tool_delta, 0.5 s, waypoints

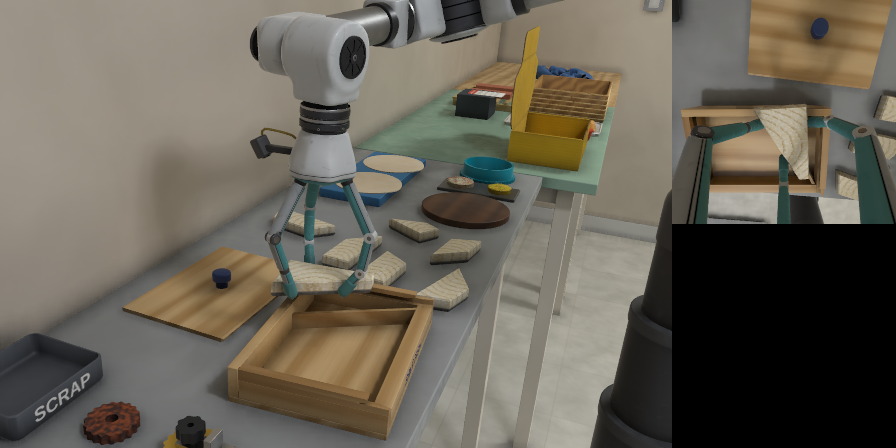R -11 388 760, -2 100 0, 75 2 66, 66, tips 0 -38 199, 38 21 199, -32 18 200. Base. Camera 463, 2 37 93, 100 -4 0

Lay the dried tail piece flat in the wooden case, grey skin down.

R485520511499499504486t500505499i488491498m504500500 B500500500
